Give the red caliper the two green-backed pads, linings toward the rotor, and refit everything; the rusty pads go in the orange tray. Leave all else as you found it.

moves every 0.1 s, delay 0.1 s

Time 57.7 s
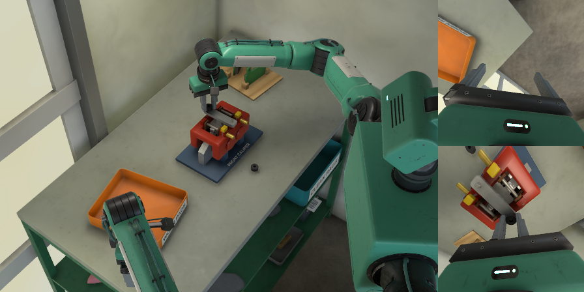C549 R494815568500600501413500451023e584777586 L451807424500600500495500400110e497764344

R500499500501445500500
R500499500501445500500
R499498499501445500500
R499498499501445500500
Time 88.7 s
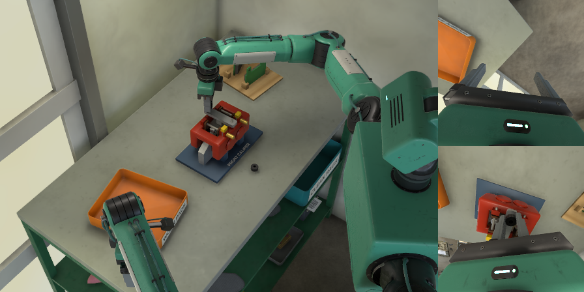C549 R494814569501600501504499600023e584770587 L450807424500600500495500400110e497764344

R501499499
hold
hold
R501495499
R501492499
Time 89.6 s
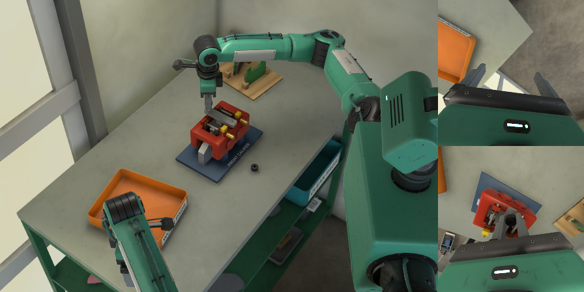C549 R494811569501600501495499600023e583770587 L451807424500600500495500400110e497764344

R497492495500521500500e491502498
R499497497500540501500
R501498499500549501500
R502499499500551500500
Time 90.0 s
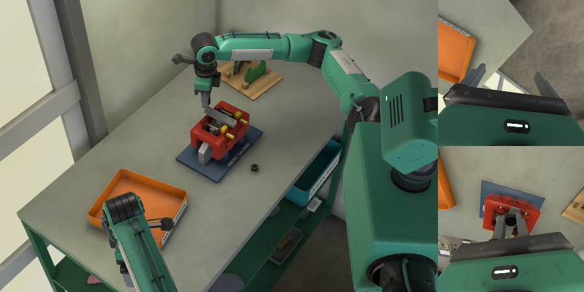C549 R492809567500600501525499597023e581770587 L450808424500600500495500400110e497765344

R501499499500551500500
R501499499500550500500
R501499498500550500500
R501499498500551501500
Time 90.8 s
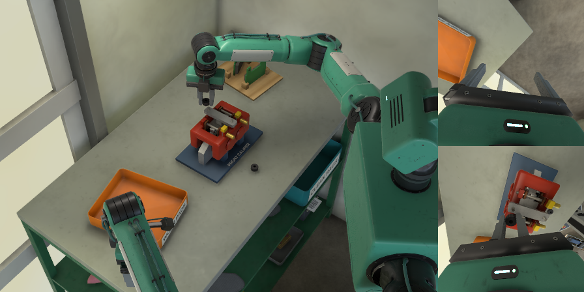C549 R492809567500600501598500479023e581773586 L451807424500600500495500400110e497765344

R501498499500550500500
R501498499500551500500
R501499499500551500500
R499499496500549500500
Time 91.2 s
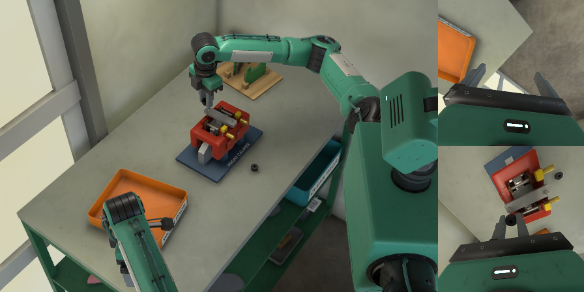C549 R492808567501600501555500417023e581774586 L451807424500600500495500400110e497765344

R487499483500537501500e479510492
R473498470500525501500e463509487
R466498464500520500500e457505485
R466499463500520500500e458502484
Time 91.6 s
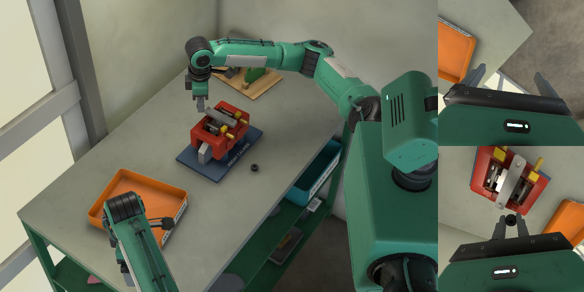C549 R484809559501600501497501400023e568778581 L451807424500600500495500400110e497764344

R469503466500519501500e461502483
R473508469500519501500e467507482
R477517473500519501500
R481526477500519501500
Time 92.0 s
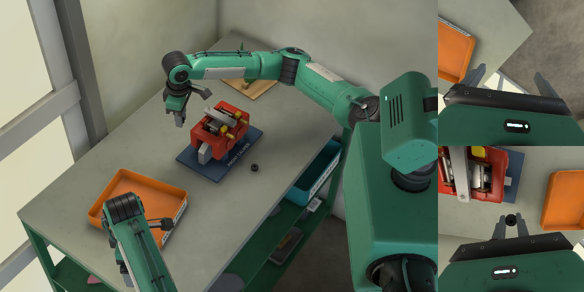C549 R471812545501600501468501405023e554781574 L451807424500600500495500400110e497764344

R484534481500519500500
R487539485500518500500
R488541486501511501500
R489541486
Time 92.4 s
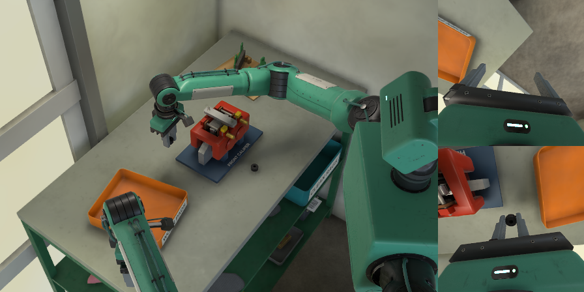C549 R463828538501600501444501417023e549789567 L450807424500600500495500400110e497764344

R490541487
R491541489
R495536493
R499529497
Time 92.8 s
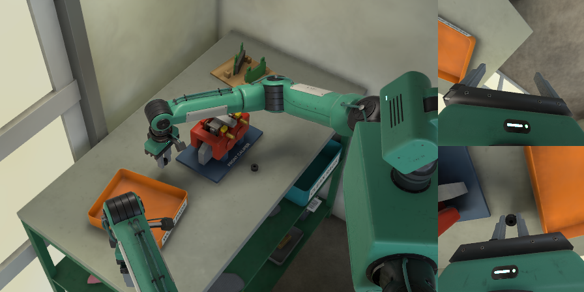C549 R459844533500600501443501418023e546795562 L451807424500600500495500400110e497764344

R501518499
R501510499500500500500
R501503499
hold
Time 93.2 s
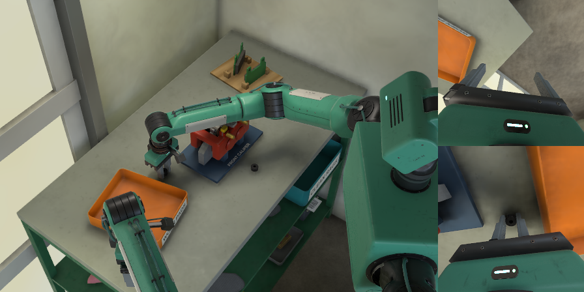C549 R458854533500600501443501418023e547799560 L451807424500600500495500400110e497764344

hold
R501499499500500500514
hold
hold
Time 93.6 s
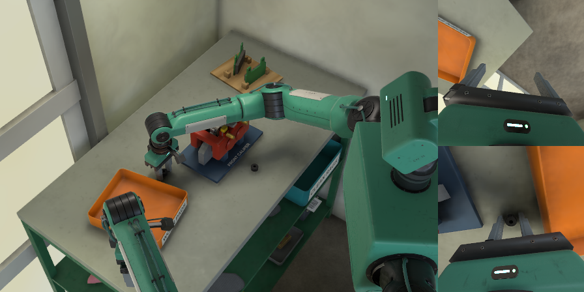C549 R458854532500600501443501418037e547799560 L451807424500600500495500400110e497764344

hold
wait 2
R501489499e496494501
R501478500
R503464501
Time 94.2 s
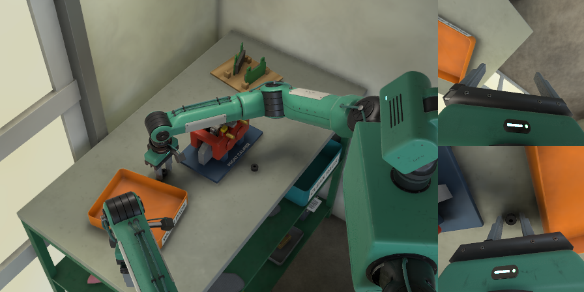C549 R458851533500600501443501418037e547798561 L450807424500600500495500400110e497764344

R507455502
R512450507
R518452510
R520452512
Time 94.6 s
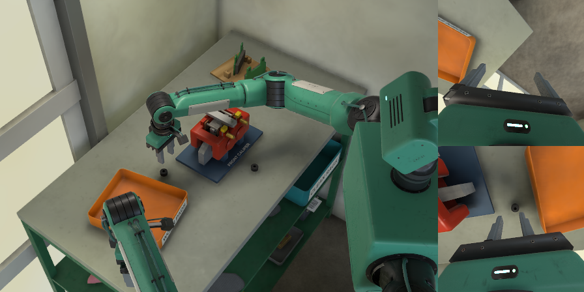C549 R462833535500600501443501418037e548792565 L450807424500600500495500400110e497764344

R520453512500500499504
R522457514e512474518
R526464516e519470522
R533476520
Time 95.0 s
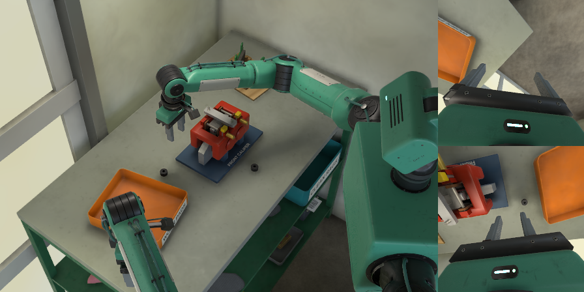C549 R473812542500600501443501418041e556779576 L450808424500600500495500400110e497764344

R538486524499501500500
R541494527
R542498527500500500500
R541500526
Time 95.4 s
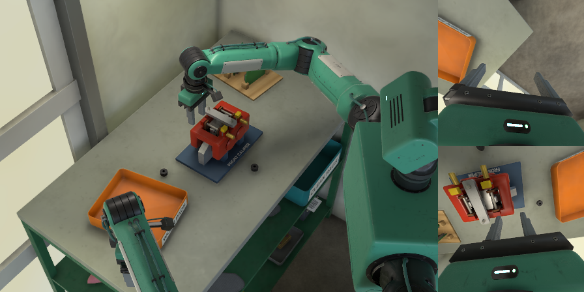C549 R488809552500600501443501418041e570773583 L451807424500600500495500400110e497764344

R538500524
R529499518
R519499511
R509500505
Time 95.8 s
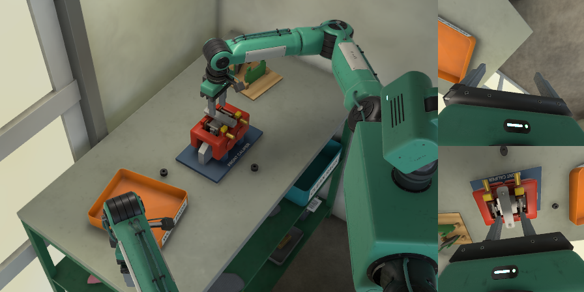C549 R503809562500600501443501418041e591761589 L451807424500600500495500400110e497764344

hold
hold
hold
hold
hold
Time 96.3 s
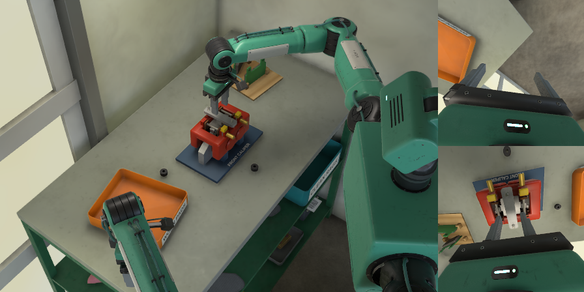C549 R503809562500600501443501418041e591760589 L450807424500600500495500400110e497765344

hold
R501504499
R502511499
R502517499
R502519499
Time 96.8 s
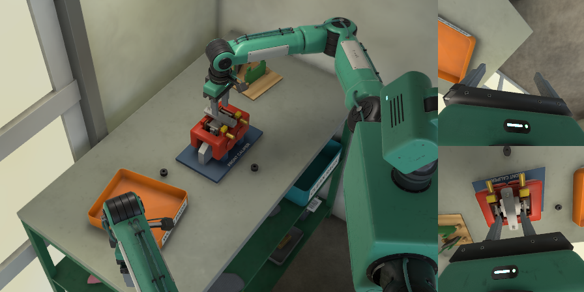C549 R503812562501600501443501418041e592761589 L451807424500600500495500400110e497764344

R502516498
R501510499500500500500
R501504499
hold
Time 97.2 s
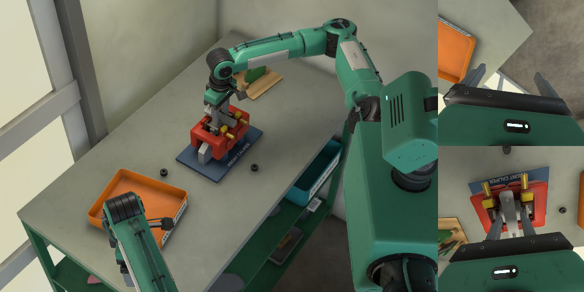C549 R503819562501600501443501418041e592762589 L451807424500600500495500400110e497764344

hold
R501499499500500500460
hold
hold
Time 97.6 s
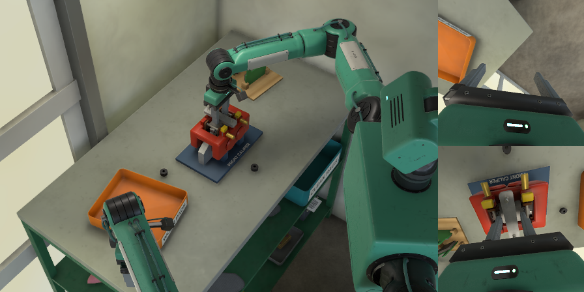C549 R503819562501600501443501418025e592762589 L451807424500600500495500400110e497764344

hold
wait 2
R501495499
R501491499
R501486499
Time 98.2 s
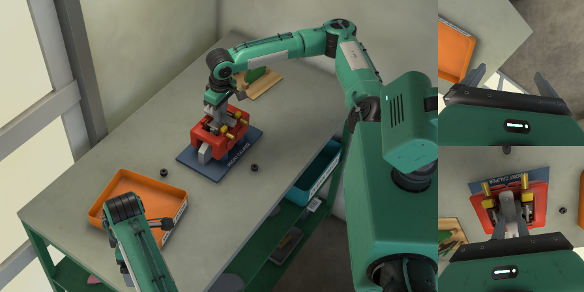C549 R503818562501600501443501418025e592762589 L450807424500600500495500400110e497765344

R501484499
R501486499
R501488498
R501489493
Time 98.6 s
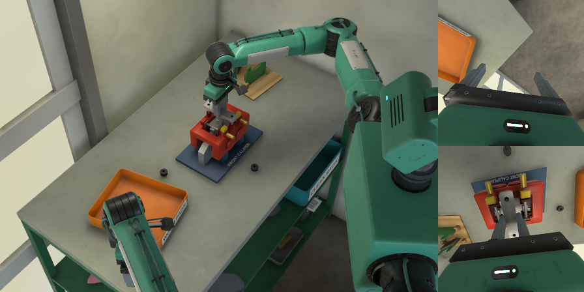C549 R503812562501600501443501418025e592761589 L451807424500600500495500400110e497764344

R501489485
R500492469
R499496453
R499499446e470521492
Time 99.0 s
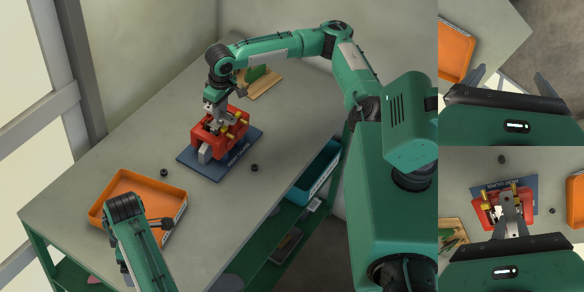C549 R503809550501600501443501418025e586765588 L451807424500600500495500400110e497764344

R499499445e467520490
R499500447
R500504449
R500512455
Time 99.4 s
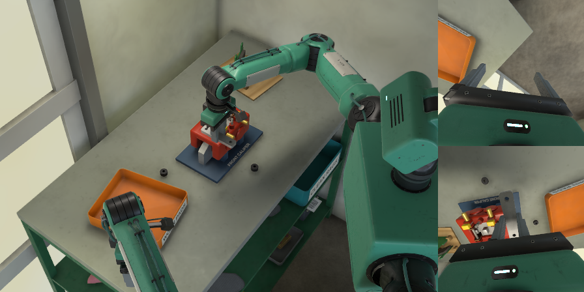C549 R502810530501600501443501418025e576772585 L450807424500600500495500400110e497764344

R499521460
R499530467
R500538472
R501542475
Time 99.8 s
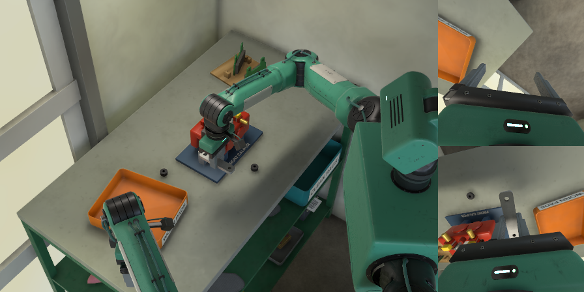C549 R501821514501600501443501418025e565782579 L450807424500600500495500400110e497764344

R501543476
R500543477
R500543479500500500500
R501539486
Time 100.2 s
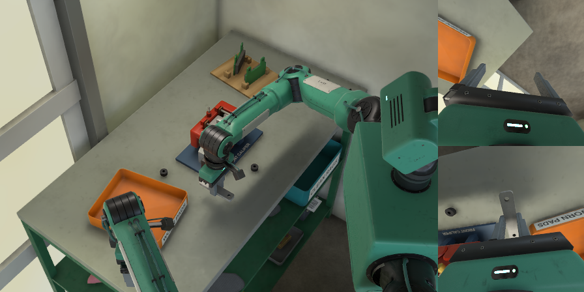C549 R501843503501600501443501418025e562795571 L451807424500600500495500400110e497764344

R501533494
R501522498
R501512499
R501504500
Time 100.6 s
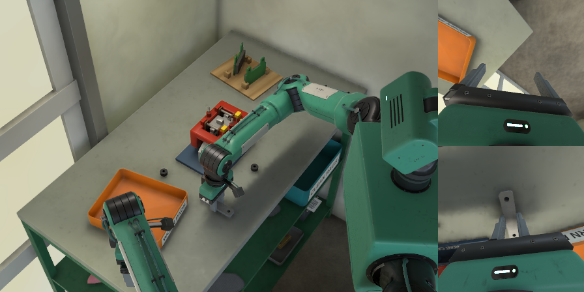C549 R501854501501600501443501418025e563800569 L451807424500600500495500400110e497764344

hold
hold
R501500499500500500517
hold
hold
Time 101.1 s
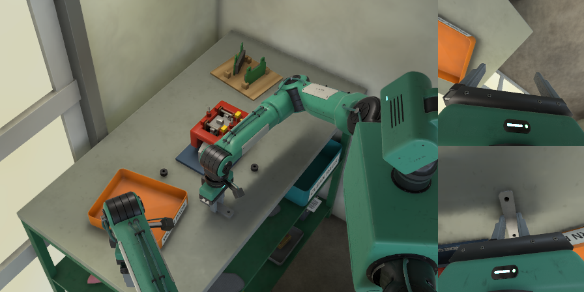C549 R501854501501600500443501418033e563800570 L451807424500600500495500400110e497764344

hold
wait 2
R500490500
R501479500
R502465502e494486505
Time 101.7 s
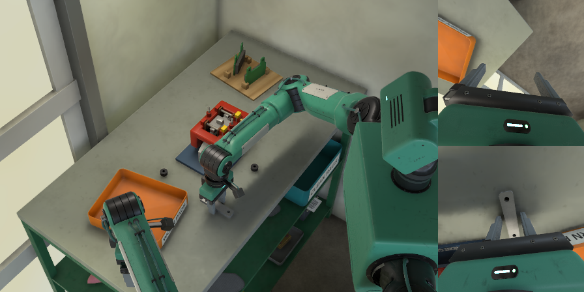C549 R501852501501600500443501418042e562798570 L450807424500600500495500400110e497764344

R502456506e495481508
R504453514
R507454521
R508454523
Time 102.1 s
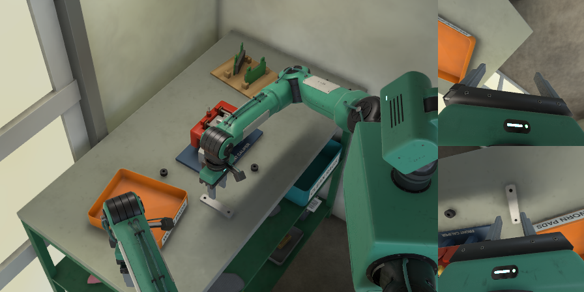C549 R502834506501600500443501418042e564789575 L450807424500600500495500400110e497764344

R507455524
R508459526
R509464529500500500493
R510472534
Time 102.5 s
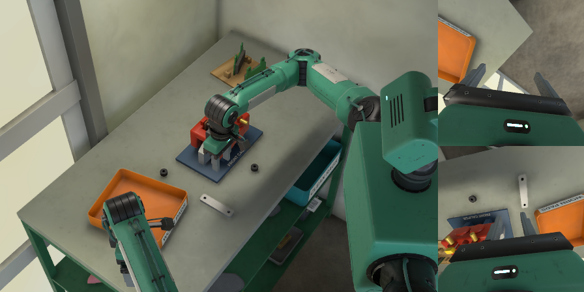C549 R505817516501600500443501418042e568780580 L451807424500600500495500400110e497764344

R511480539
R512490544
R513496547
R514499549
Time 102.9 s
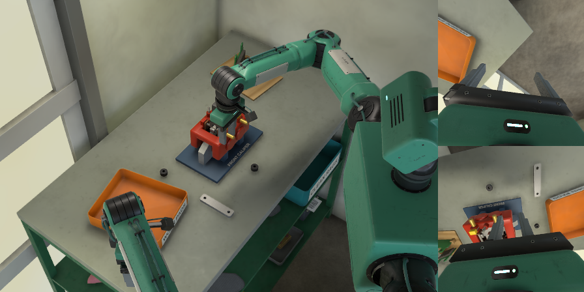C549 R509809533501600500443501418035e583768587 L451807424500600500495500400110e497764344

R514500548
R513500546
R512499542
R509499531
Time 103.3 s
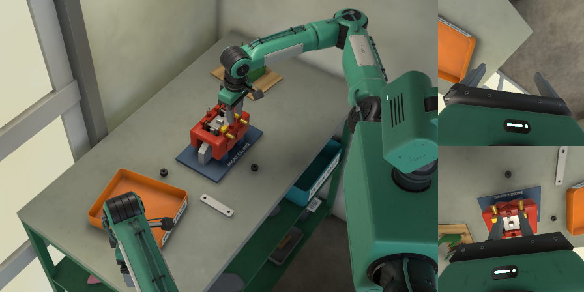C549 R515809554501600500443501418035e600752590 L451807424500600500495500400110e497764344

R506500519
R503500508501500500500
hold
R501498499
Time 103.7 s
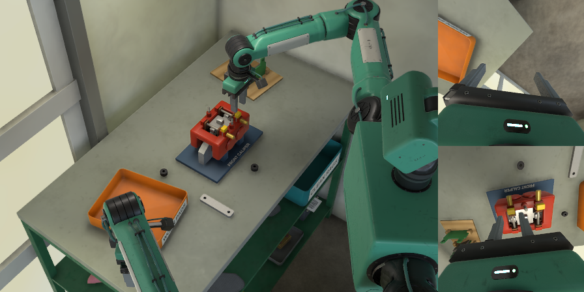C549 R517809564501600500443501418035e606745590 L451807424500600500495500400110e497764344

hold
hold
hold
hold
R501505498
